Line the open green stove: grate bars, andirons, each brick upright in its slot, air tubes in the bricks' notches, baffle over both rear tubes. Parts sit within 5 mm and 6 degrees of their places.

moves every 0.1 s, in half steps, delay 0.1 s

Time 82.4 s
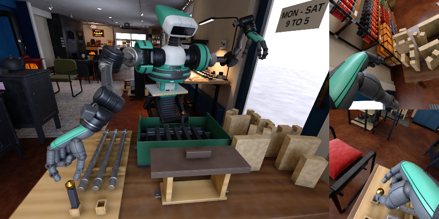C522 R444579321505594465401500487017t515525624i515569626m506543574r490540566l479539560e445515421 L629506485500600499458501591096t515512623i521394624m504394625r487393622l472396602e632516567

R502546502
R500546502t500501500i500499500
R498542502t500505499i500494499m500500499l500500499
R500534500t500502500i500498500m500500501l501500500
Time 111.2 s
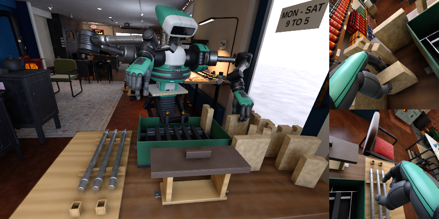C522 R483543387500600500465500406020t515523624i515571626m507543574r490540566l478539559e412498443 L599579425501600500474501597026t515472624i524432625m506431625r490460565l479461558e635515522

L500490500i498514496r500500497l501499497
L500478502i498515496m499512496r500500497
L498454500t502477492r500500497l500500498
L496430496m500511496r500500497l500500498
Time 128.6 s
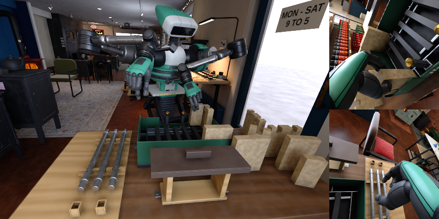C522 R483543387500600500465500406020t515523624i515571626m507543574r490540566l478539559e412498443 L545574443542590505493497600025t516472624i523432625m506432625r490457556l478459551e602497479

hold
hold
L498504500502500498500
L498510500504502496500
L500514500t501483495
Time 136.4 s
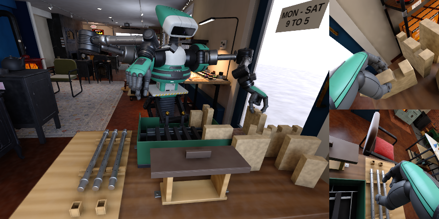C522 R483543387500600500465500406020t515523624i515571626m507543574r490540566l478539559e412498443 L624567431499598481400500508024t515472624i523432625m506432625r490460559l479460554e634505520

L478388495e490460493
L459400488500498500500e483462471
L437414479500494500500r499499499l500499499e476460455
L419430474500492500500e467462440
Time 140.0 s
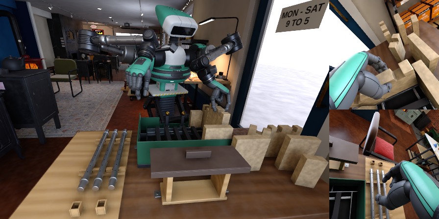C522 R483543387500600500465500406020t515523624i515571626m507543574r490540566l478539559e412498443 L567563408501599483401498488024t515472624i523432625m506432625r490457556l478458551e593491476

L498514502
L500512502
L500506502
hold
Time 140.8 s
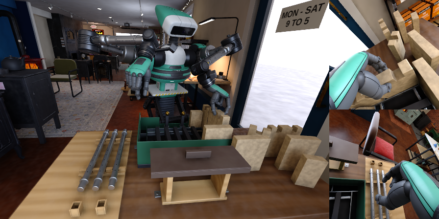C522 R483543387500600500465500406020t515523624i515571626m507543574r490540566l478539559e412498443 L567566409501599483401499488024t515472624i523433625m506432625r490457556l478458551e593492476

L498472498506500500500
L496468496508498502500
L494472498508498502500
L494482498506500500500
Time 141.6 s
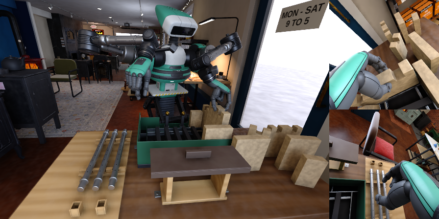C522 R483543387500600500465500406020t515523624i515571626m507543574r490540566l478539559e412498443 L566561408500599489401499487024t515472624i523432625m506432625r490457556l478458551e591491475

L502496502498500500500
L504498502496502500500
L504498504
L504496504
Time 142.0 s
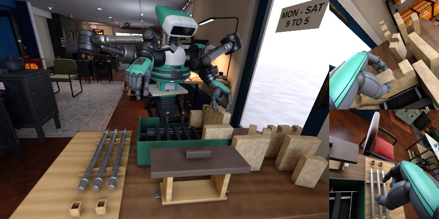C522 R483543387500600500465500406020t515523624i515571626m507543574r490540566l478539559e412498443 L566562408500599487401498488024t515472624i523432625m506432625r490457556l478458551e592491476

hold
hold
hold
L500502502
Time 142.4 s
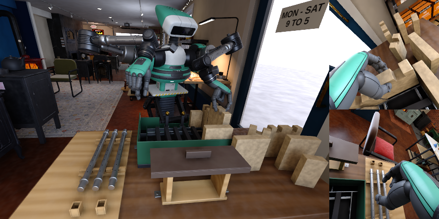C522 R483543387500600500465500406020t515523624i515571626m507543574r490540566l478539559e412498443 L567562408500599487401498488024t515472624i523432625m506432625r490457556l478458551e592491476

L498510502502500500500
L498514502
L498516500
L498514500
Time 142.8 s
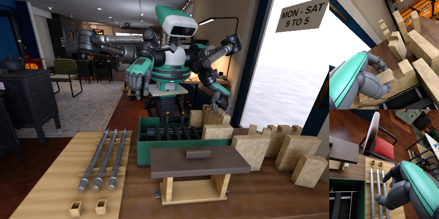C522 R483543387500600500465500406020t515523624i515571626m507543574r490540566l478539559e412498443 L567566408500599488401499488024t515472624i523432625m506432625r490457556l478458551e592493475

L498510502
hold
L500498502
hold
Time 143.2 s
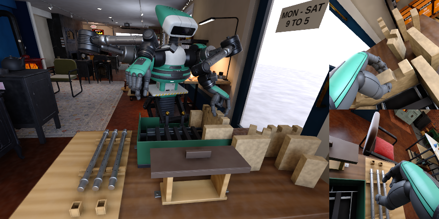C522 R483543387500600500465500406020t515523624i515571626m507543574r490540566l478539559e412498443 L566568408500599488401499488024t515472624i523432625m506432625r490457556l478458551e592494475

hold
L500504502e494500496
L498516502e494504496
L498520502e496510494
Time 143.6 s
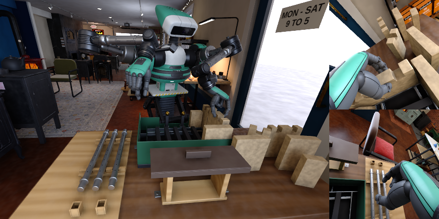C522 R483543387500600500465500406020t515523624i515571626m507543574r490540566l478539559e412498443 L566570408500599488401499488024t515472624i523432625m506432625r490457556l478458551e591495474

L500522500t502480494i499510498m499510497e498510496
L500514500t501493498i500503499m500503499
Lt500501500i500499500m500499500
Lt500501500i500499500m500499500
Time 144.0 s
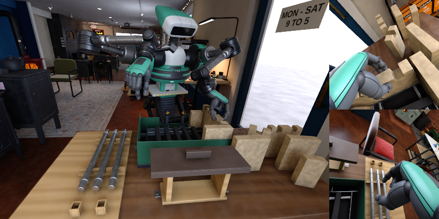C522 R483542387500600500465500406020t515523624i515571626m507543574r490540566l478539559e412499443 L566573408500599488401499488027t515473624i523431625m506431625r490457556l478458551e591496474

Lt500502500i500499500m500499500
Lt500502500i500498500m500498500
Lt500504500i500496500m500496500
hold
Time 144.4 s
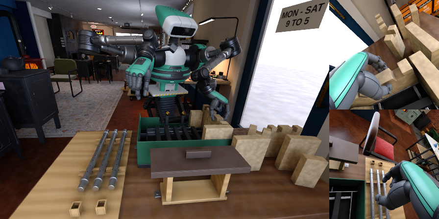C522 R483543387500600500465500406020t515523624i515571626m507543574r490540566l478539559e412499443 L566574408500599488401499488032t515476624i523428625m506428625r490457556l478458551e591496473

Lt500504500m500499500r500502502l500501502
Li500501500r500501504
Li500501500r500503504l501502505
L500490502r500501505l500501504
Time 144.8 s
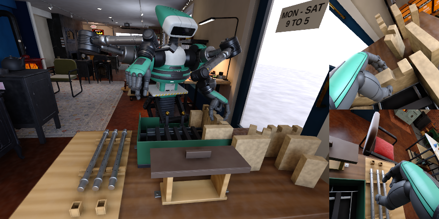C522 R483543387500600500465500406020t515523624i515571626m507543574r490540566l478539559e412499443 L566574408500599488401499488037t515479624i523427625m506427625r490459559l478459554e591496473

L500478502i500499500r500500504l500500503
L500460500r500500504l500500502
L500448500r500500502
L500446500t500500501r500500502l501500501
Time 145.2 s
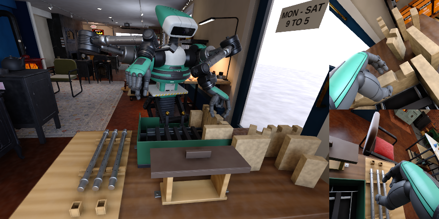C522 R483543387500600500465500406020t515523624i515571626m507543574r490540566l478539559e412499443 L566566408500599488401499488038t515479624i523427625m506427625r490460564l478460558e591493475

L500454502r500500502l501500501
L500468500
L500484500l500501501
L500492500
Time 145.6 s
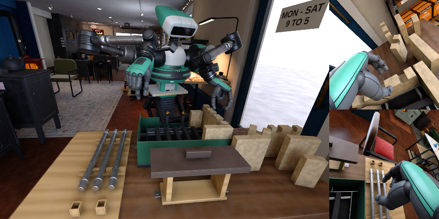C522 R483543387500600500465500406020t515523624i515571626m507543574r490540566l478539559e412499443 L566559408500599488401499488038t515479625i523426625m506427625r490460566l479460559e592490476

hold
hold
hold
B501500496
B502500483
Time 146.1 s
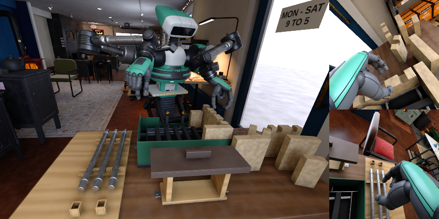C522 R482543387500600500464500407020t515523624i515571626m507543574r490540566l478539559e411499443 L566558408500599488401499489038t515479625i523426625m506427625r490460566l478461559e592490476

B505499465
B507498450
L498500498 B509498441
B509498437
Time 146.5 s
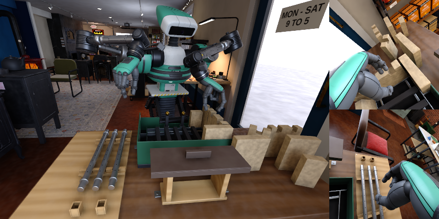C522 R464543389500600500452500412020t515523624i515571626m507543574r490540566l478539559e402499455 L550558398498599488400499502038t515479625i523426625m506427625r490460566l478461559e585490462

B508499439
B507499448
B505499462
B503499479
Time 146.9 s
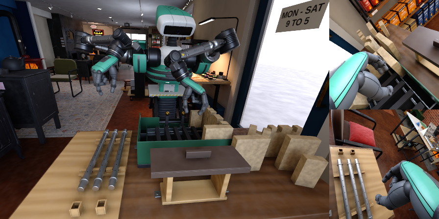C522 R444543395500600500439500421020t515523624i515571626m507543574r490540566l478539559e392499470 L530558390497599489402499518038t515479625i523426625m506427625r490460566l478461559e574490448

hold
hold
hold
hold
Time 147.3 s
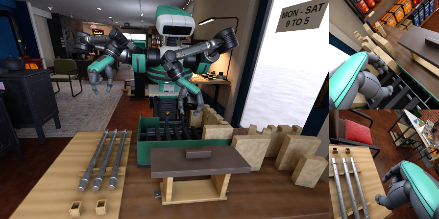C522 R442543395500600500438500422020t515523624i515571626m507543574r490540566l478539559e392499471 L528558390496599489402499519038t515479625i523426625m506427625r490460566l478461559e573490447

hold
hold
L514500501500502500500t500506500i500495500m500494500
L530500502498504500500t500511500i500490500m500489500
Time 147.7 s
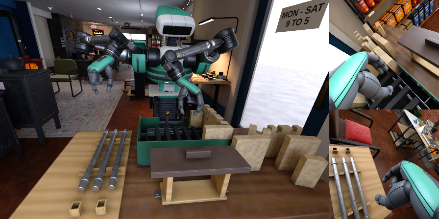C522 R442543395500600500438500422020t515523624i515571626m507543574r490540566l478539559e392499471 L529558390497599489402499520040t515481625i523425625m506426625r490460566l478461559e575490447

L554500505498506500500t500516500i500485500m500485500
L577502508498510502500t500517500i500483500m500483500
L595502509496512502500t500516500i500484500m500484500e590486534
L603502509496512500500e590486542
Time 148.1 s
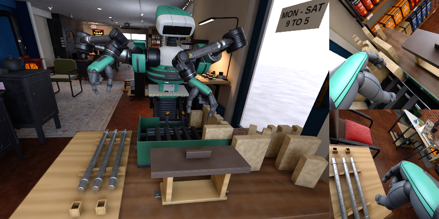C522 R442543395500600500438500422020t515523624i515571626m507543574r490540566l478539559e392499471 L545559391495599487404498527082t514501625i524404626m506405625r490460566l478461559e590488452

L607502511496514500500e593492549
L607502511496514500500e591498556
L605502511496514500500e585506560
L605502509496512500500e581510566
